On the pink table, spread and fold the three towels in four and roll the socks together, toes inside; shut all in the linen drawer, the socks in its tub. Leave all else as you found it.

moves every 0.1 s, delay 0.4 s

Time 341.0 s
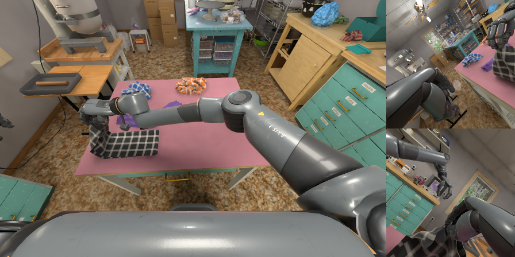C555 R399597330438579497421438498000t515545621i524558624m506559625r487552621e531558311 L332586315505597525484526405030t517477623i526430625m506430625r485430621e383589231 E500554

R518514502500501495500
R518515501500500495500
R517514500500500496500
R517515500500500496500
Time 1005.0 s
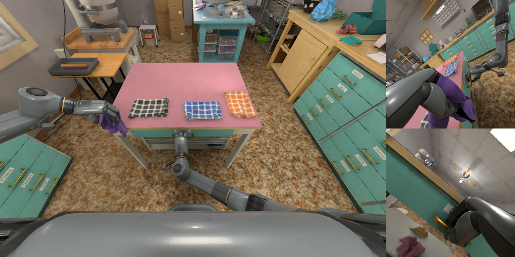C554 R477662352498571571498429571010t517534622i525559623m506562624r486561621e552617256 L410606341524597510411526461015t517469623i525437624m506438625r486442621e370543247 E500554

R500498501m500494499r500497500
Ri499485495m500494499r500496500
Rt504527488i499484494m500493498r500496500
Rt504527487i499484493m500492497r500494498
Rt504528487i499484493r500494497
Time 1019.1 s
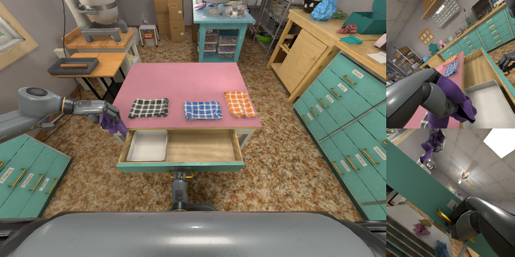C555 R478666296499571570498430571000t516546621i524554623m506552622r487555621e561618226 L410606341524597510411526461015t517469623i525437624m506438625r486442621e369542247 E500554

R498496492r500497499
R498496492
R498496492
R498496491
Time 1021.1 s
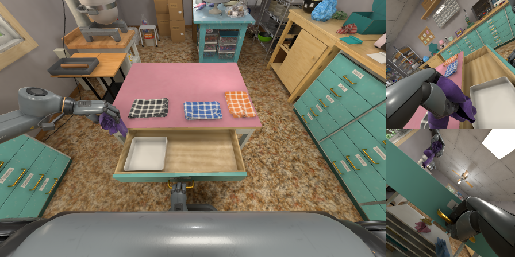C555 R478667284499571570498430571000t517546621i524554623m506552622r487555621e562617220 L410606341524597510411526461015t517469623i525437624m506438625r486442621e369542247 E500554

hold
hold
R499496499t505520490i499486494m500495498
R500497499t502507497i500495498m500498499r500499500
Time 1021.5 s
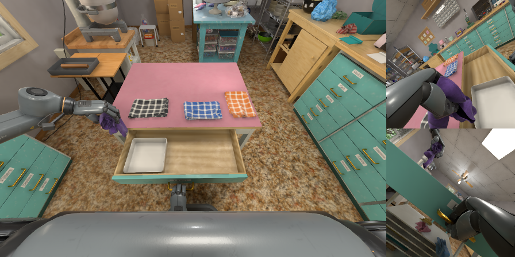C554 R478667283499571570498430571000t517546621i524554624m506552623r487555621e562617220 L410606341524597510411526461015t517469623i525437624m506438625r486442621e369542247 E500554

R500498499t500499500i500501500m500501500r500501500
hold
R499499498m500501500r500501500
R500500498
R500500498t500498500i500503500m500503500r500504500
R500500498t500487501i501510500m500510500r499508499
Rt500481502i501513500m500512500r499515500
Rt500486502i501509500m500513501r499508499
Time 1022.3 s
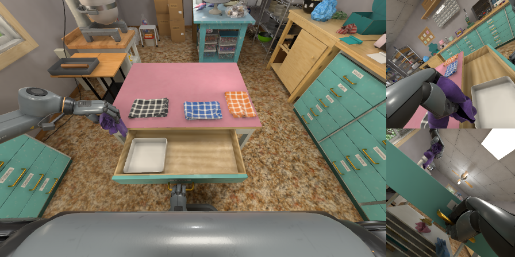C554 R478666283499571571498429571000t517544621i524557624m506554623r487557622e562617220 L410606341524597510411526461015t517469623i525437624m506438625r486442621e369543247 E500554

Rt500494501i500502500m500506501r500503500
Rt500497500i500500501m500503501r500500499
R500499499t500498500
R500498499
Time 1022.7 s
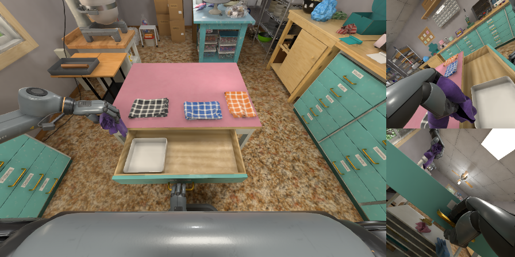C554 R478666282499571571498429571023t517528623i525568624m506566623r485569621e562617220 L410606341524597510411526461015t517469623i525437624m506438625r486442621e370543247 E500554

R500496499
R501493499r500500501
R501491497
R500489496
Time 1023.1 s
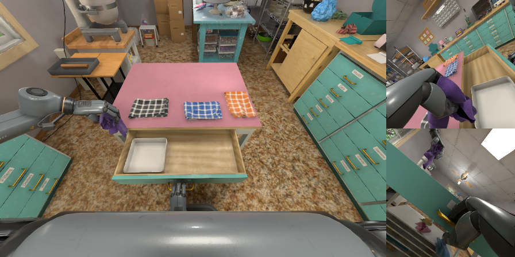C554 R478666282499571571498429571027t517525623i525569625m506569624r485569620e562617220 L410606341524597510411526461015t517469623i525437624m506438625r486442621e370543247 E500554

R500488496
R500486497500499500500
R501482498499499500500
R502476499499498500500i500501499
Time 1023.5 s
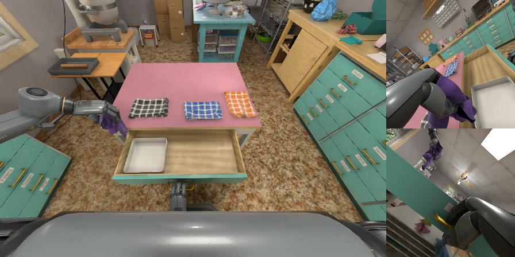C554 R478662281499571571498429571027t516525623i525568625m506569624r485569621e563616218 L410606341524597510411526461015t517469623i525437624m506438625r486442621e369543247 E500554

R501471502498498500500
R501469507498498500500t500499500i500501500m500501500r500501500
R501470513497497500500 L501501499500501500500
R501474518497496500500t500498500i500501500m500501500 L501503497500502500500
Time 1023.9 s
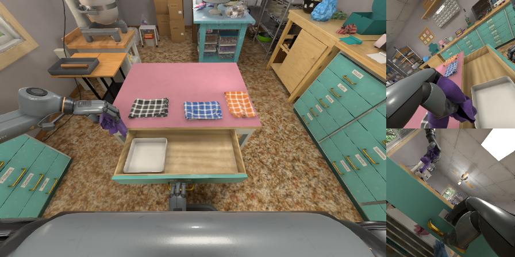C554 R479654280497572570497430572027t516525623i525568625m506569624r485569621e567615216 L410606341524597510411526461015t517469623i525437624m506438625r486442621e370543247 E500554

R502479524496495500500 L502504495500503501500
R503485529495494499500i500501500m500501500r500501500 L503505493500505501500
R504489532496493499500 L504507492500506501500
R504492531496493499500 L503507493500505501500
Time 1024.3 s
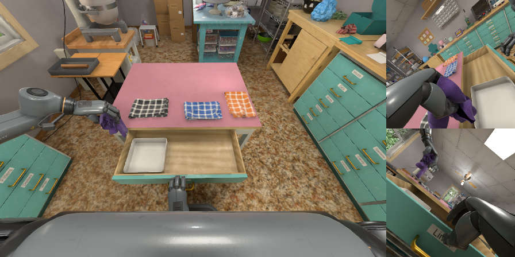C554 R479641285494575566493434575029t516524623i526570625m506570624r485570621e571614216 L410607340524597510411526463015t517469623i525437624m506438625r486442621e370543247 E500554

R502496519 L502504496
R501498506 L501501498499501500500
hold
R500500499500499500500
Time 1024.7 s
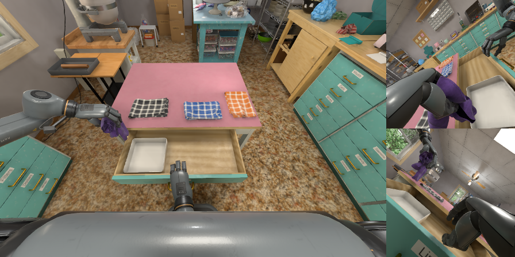C554 R480636298488580559484439578031t516523623i526571625m506571624r485571621e575614220 L411609337523597508408524470015t517469623i525437624m506438625r486442621e369544247 E500554

L500500500
hold
R500500501t500499500
R502499512498497500500 L501503497500502500500
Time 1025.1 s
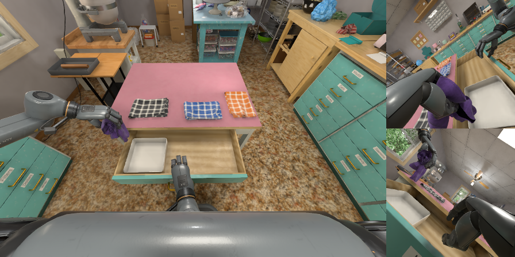C554 R480635300488580559483440578031t516523623i526571625m506571624r485571621e575614221 L412610337523597507408524470015t517469623i525437624m506438625r486442621e370544247 E500554

R504496525496493499500i500501500m500501500r500501500 L503506494500505501500
R506494532495491498500e510500521 L504508493500506501500
R506494532494490499500e512499525 L504509493500505501500
R506493528494489499500e513498525 L504510492500505501500
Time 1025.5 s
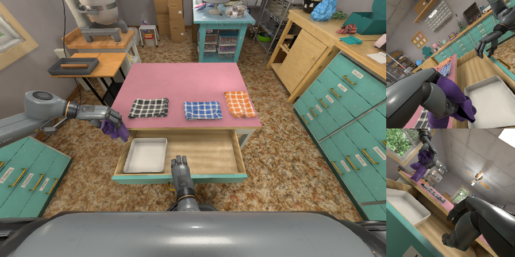C554 R481635302486581558481441578032t516523623i526571625m506571624r485571621e576614222 L412610336523597507407524471015t517469623i525437624m506438625r486442621e370544247 E500554

R506493524495489498500t500499500e514497527 L504510492500505501500
R506493521495489497500e516494530 L503510494500505501500
R506494520495489497500i500501500m500501500r500501499 L503510495499505501500
R506495519495489497500 L504511495499504501500
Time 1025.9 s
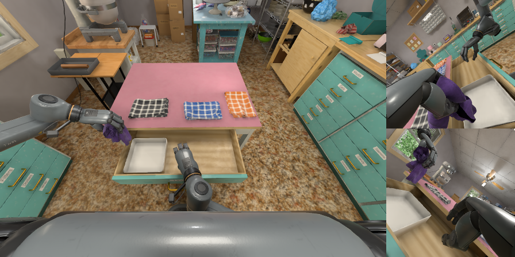C554 R483633314480585548468448579033t516522623i526572625m506572624r485572621e580614232 L413615333522597505405522479015t518469623i525437624m506438625r486442621e369546247 E500554

R506495518495489497500t501499500r500501500 L503511495500503501500
R506494516495489497500 L503510495500503500500
R506494514495489497500t500499500 L503511495500504500500
R505495513495489497500 L503512496500504501500
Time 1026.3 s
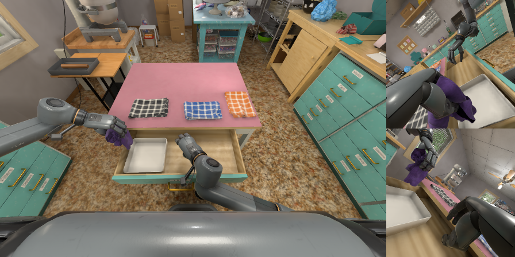C554 R485630323476590538452455575034t516522623i526572625m506572625r485572621e588610246 L415619330521598503403521486015t518469623i525437624m506438625r486442621e370549248 E500554

R505494512496489497500t500499500i500501500m500501500r500501500 L502511497500503501500
R505494510496488496500 L503511497500503501500
R505494509496488496500 L503511496500503501500
R505494509496489496500 L502511497
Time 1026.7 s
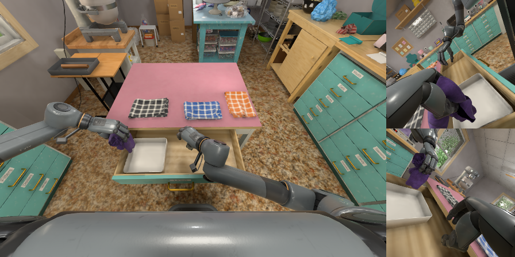C554 R487628329475593527437463569035t517521623i526573625m506573625r485573621e595602261 L416625328520598502402520491015t518469623i525437624m506438625r486442621e370552249 E500554

R505494509496489496500t500499500i500501500m500501500e510466528 L502512497500502500500
R505494508497488496500e508465527 L502512497500503501500
R504494507497488496500r500501500e505467523 L502512498
R504494506497489496500e502468521 L503512498500501500500
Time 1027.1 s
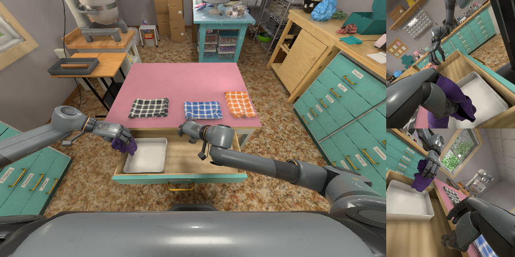C554 R489626333477596518424471558037t517520623i526573625m506574625r485574621e601589274 L417630327519598501402519495015t518469623i525437624m506438625r486442621e370555250 E500554

R504494505497489495500t500499500 L502511498500502500500
R504495503497489496500 L502511498
R504496503498491496500 L501510499500501501500
R502496502499493497500 L501507500
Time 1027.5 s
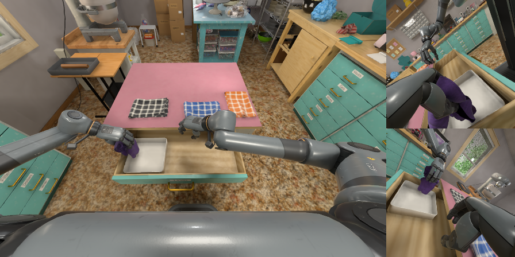C554 R491624336481598510413479544039t517520623i526574625m506574625r485575621e604574284 L418635326518598501402518498015t518469623i525437624m506438625r486442621e371559251 E500554

R501497500499495498500 L501504500
hold
L500501499
R501500500
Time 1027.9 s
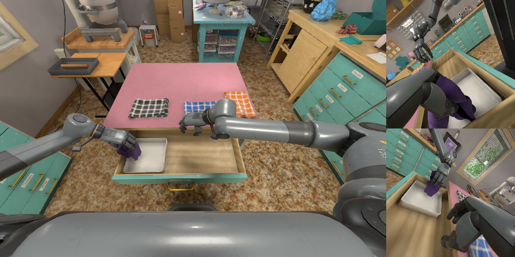C554 R493622337486599505406485532039t517519623i526574625m506575625r485575621e603565290 L418640325518598500402518500015t518469623i525437624m506438625r486442621e372562252 E500554

L500500500
hold
hold
hold
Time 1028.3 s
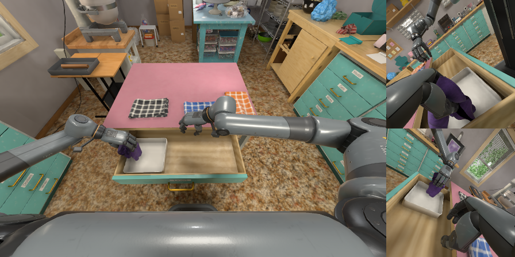C554 R493622337487599504406486530039t517519623i526574625m506575625r485575621e603563291 L418640325517598500402517499015t518469623i525437624m506438625r486442621e372562252 E500554

hold
R500500499500499500500
hold
R500500500500500500500
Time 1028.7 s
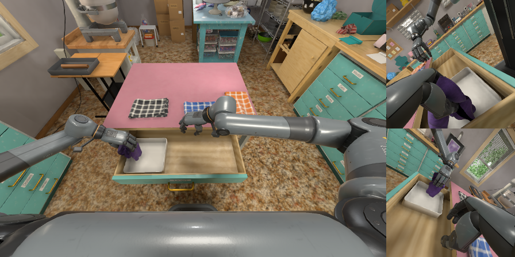C554 R493622337487599504406486530039t517519623i526574625m506575625r485575621e603563291 L418640325517598500402517499015t518469623i525437624m506438625r486442621e372562252 E500554

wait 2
L501502500
L501504500
L501505500
L502506500
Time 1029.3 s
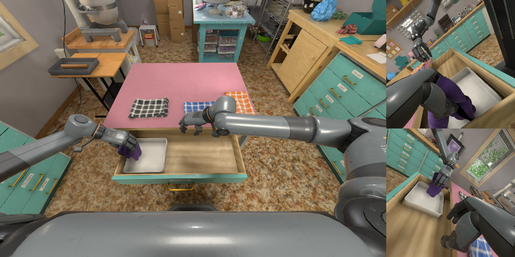C554 R493622337487599504405486529039t517519623i526574625m506575625r485575621e603563291 L418640325517598500402517499015t518469623i525437624m506438625r486442621e372562252 E500554

L504507499
L505507499
L505506500
L506505500
